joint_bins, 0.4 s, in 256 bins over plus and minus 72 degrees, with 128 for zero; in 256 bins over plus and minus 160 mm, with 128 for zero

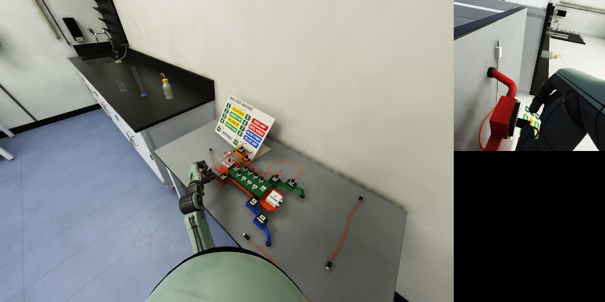R joints -24 -2 123 -33 -53 -39, 622 93 101, 68 -59 -44, 70 70 14, 12, tips 22 34 129, 24 79 131, 8 52 89, -13 48 79. Torso joints 552. Base. Head 0 44. Camera 113 0 736, 72 0 -69, 0 -100 0

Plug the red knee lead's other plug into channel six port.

124 143 138 130 97 142 27 128 128 128 128 128 128 128 128 128 128 128 128 128 128 128 128 128 128
